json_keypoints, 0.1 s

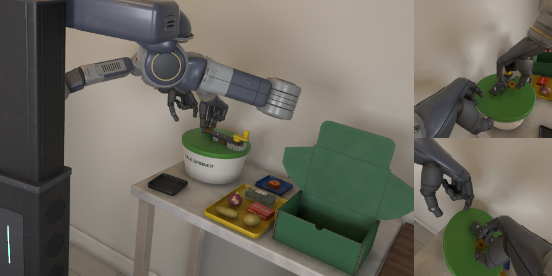R 499 -200 996, 0 0 -100, 99 -16 0, 20, tips 15 25 124, 24 60 125, 7 60 125, -10 43 56, -22 41 51. L 549 -100 999, -22 -45 -87, -66 72 -21, 32, tips 15 -14 124, 15 -79 125, 6 -44 74, -10 -40 66, -21 -39 59. Base. Camera -841 -644 1518, 88 29 -37, 36 -93 12
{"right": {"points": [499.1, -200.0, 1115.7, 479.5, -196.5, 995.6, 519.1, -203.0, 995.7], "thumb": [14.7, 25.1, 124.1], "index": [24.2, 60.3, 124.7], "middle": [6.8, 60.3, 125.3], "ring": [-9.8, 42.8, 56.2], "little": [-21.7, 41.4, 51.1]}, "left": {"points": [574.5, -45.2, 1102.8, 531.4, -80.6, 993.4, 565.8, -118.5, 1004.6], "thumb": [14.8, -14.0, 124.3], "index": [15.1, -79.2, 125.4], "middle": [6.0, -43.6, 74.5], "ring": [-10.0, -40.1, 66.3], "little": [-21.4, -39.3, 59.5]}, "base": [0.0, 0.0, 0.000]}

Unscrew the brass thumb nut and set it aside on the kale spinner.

{"right": {"points": [482.7, -204.3, 1094.6, 470.9, -202.0, 974.6, 495.3, -208.0, 974.7], "thumb": [16.7, 39.1, 120.1], "index": [22.6, 52.7, 122.4], "middle": [6.1, 52.9, 122.7], "ring": [-10.0, 42.2, 55.8], "little": [-21.1, 40.6, 51.7]}, "left": {"points": [582.4, -46.5, 1110.3, 529.9, -80.8, 1004.8, 568.2, -115.4, 1009.7], "thumb": [14.8, -13.6, 124.3], "index": [14.8, -78.9, 125.4], "middle": [6.0, -43.6, 74.7], "ring": [-10.0, -40.2, 66.4], "little": [-21.1, -39.3, 60.2]}}
